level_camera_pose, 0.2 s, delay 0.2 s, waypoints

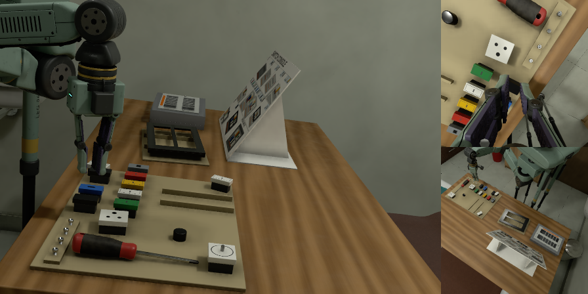R -182 335 903, 0 100 1, -87 1 -50, 16. Base. Camera 454, 4 29 96, 99 -14 0
R454584476500600501413501450016 B500500500

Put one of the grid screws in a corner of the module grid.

R452590466500600500415500448016 B499500500
